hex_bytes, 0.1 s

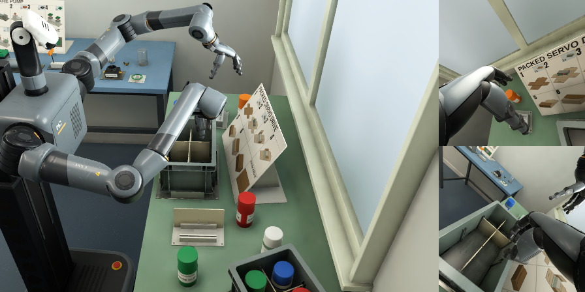R -28 817 1141, -2 100 5, -15 -5 99, 24, tips 17 26 124, 25 67 125, 6 67 125, -14 67 121. L 56 720 1400, 0 100 1, -90 0 -43, 96, tips 17 13 122, 29 -106 123, 6 -107 125, -18 -107 121. Base. Camera 1894, 3 61 79, 100 -4 0

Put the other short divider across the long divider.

8046D4827818800804BF5800800800800800800800800800800800800800800800800800800000800800800800800800800800800800800800800800800
